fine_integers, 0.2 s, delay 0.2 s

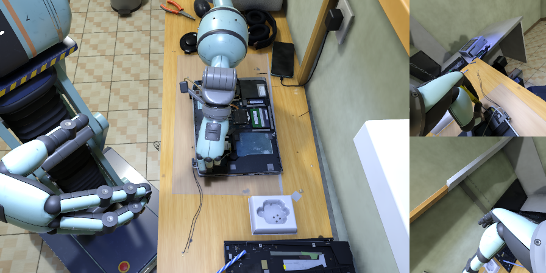R 505 -37 492, 7 94 -32, 99 -10 -8, 96, tips 15 -12 123, 21 106 124, 4 106 125, -13 107 122. L 439 207 76, -1 1 -100, -57 82 1, 1, tips 18 -34 106, 19 -56 107, 7 -45 63, -10 -42 56. Camera 707 -103 814, -36 41 -84, 74 67 1
50539,-3684,49222,-15542,-13243,-10302,9600,1494,-1202,12307,2112,10563,12425,394,10632,12533,-1255,10667,12163,43856,20664,7592,9374,-29935,-176,82,1787,-3437,10589,1867,-5561,10746,681,-4477,6343,-997,-4190,5623

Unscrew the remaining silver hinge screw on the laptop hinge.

50612,-3688,49183,-15542,-13242,-10307,9600,1492,-1200,12307,2112,10562,12425,393,10631,12533,-1256,10666,12164,44021,20975,7370,18513,-25296,-103,0,1852,-4017,10312,1979,-4962,10438,683,-4488,6337,-997,-4371,5535
